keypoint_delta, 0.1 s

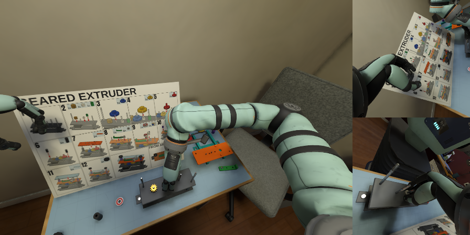R 28 419 138, 0 100 -1, -28 -1 -96, 7, tips 13 30 104, 21 53 106, 5 47 105. L -261 229 145, 0 100 1, -35 1 -94, 27, tips 13 -19 104, 20 -60 106, 6 -59 105. Base. Head -21 29. Camera 483, 8 71 70, 99 -11 0

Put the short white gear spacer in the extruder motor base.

R501491500502501510496501490t500492500i500507499m500508500 L492500500497499496501499504t500500500i500499500m500500500 B500500500
